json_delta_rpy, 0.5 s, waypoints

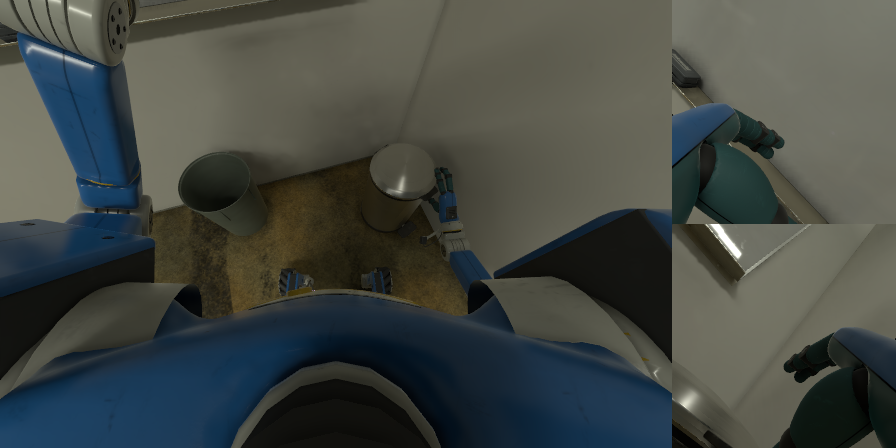R 512 -339 401, 93 11 -35, 34 5 94, 96, tips 15 -14 122, 21 106 124, 4 106 125. L 583 237 913, 86 -46 -20, -45 -89 10, 96, tips 15 12 123, 21 -106 124, 4 -106 125. Base. Head -1 68. Camera 109 -1 1056, 38 0 -93, -1 -100 0

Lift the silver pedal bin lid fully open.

{"right": {"position": {"x": 19.4, "y": 11.8, "z": 86.9}, "rotation": {"roll": -0.2, "pitch": 0.1, "yaw": -0.2}, "thumb": {"thumb_x": 0.6, "thumb_y": 2.9, "thumb_z": 0.6}, "index": {"index_x": 0.0, "index_y": -0.1, "index_z": 0.0}, "middle": {"middle_x": -0.1, "middle_y": 0.0, "middle_z": 0.0}}, "left": {"position": {"x": -0.3, "y": 0.5, "z": 0.1}, "rotation": {"roll": 0.0, "pitch": -0.1, "yaw": 0.0}}, "base": {"forward": -0.1, "left": -0.1, "turn_left": 0.1}}
